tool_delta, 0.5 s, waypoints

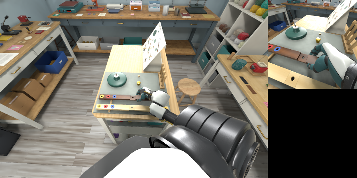R 30 625 418, -54 84 3, 6 0 100, 29, tips 15 25 125, 25 69 126, 6 69 125, -10 40 61, -21 39 55. Base. Head -37 52. Camera 668, 0 78 62, 100 0 0

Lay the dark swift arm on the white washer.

R564533471482500529485t505541482i497477492m499480492r500501496l500501498 B500500500
